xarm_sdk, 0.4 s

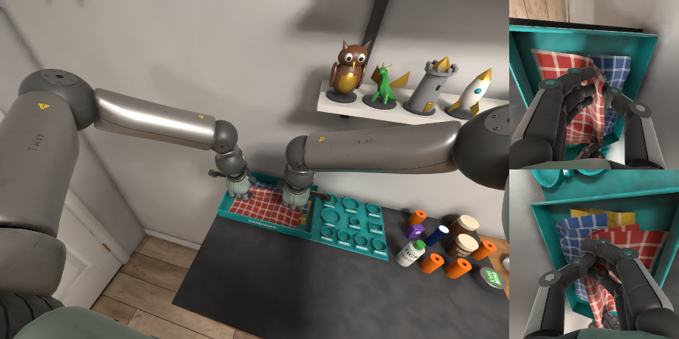R 613 41 66, 38 0 -93, -93 0 -38, 0, tips 0 -8 143, 23 -6 143, 0 7 148, -23 -7 143. L 606 217 65, 38 0 -92, 92 0 38, 0, tips 0 14 146, 23 -8 147, 0 -3 144, -23 -8 147. Base. Camera 135 28 650, 69 22 -69, 31 -95 0
right.set_servo_cartesian([613.3, 41.3, 66.0, -157.9, 0.1, -89.9])
right.set_gripper_position(0)
right.move_thumb(0.0, -7.9, 143.2)
right.move_index(23.0, -6.2, 143.0)
right.move_middle(0.0, 7.4, 148.0)
right.move_ring(-23.0, -7.3, 142.7)
left.set_servo_cartesian([605.9, 217.4, 65.0, 157.4, 0.0, 90.1])
left.set_gripper_position(0)
left.move_thumb(0.0, 14.3, 145.9)
left.move_index(23.0, -7.5, 146.6)
left.move_middle(0.0, -2.8, 144.5)
left.move_ring(-23.0, -7.5, 146.6)
base.move(0.0, 0.0, 0.0)

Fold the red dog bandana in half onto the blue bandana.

right.set_servo_cartesian([625.2, 41.3, 52.3, -157.6, 0.3, -89.9])
right.set_gripper_position(3)
right.move_thumb(0.0, 2.9, 137.7)
right.move_index(23.0, -5.9, 143.0)
right.move_middle(0.0, -5.7, 142.5)
right.move_ring(-23.0, -7.7, 142.4)
left.set_servo_cartesian([617.1, 216.8, 51.3, 157.2, -0.2, 90.1])
left.move_thumb(0.0, 11.8, 145.0)
left.move_index(23.0, -7.8, 146.8)
left.move_middle(0.0, 5.9, 139.8)
left.move_ring(-23.0, -7.9, 146.8)
base.move(0.1, 0.1, 0.0)
